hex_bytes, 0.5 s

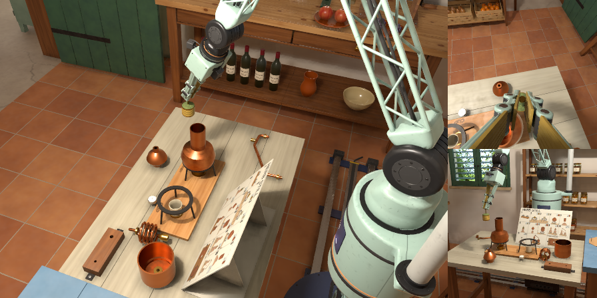R -102 847 1152, -36 89 29, 63 0 77, 12. Camera 1195, 2 70 72, 100 -3 0

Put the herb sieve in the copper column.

56B6584E88467F775DFFA
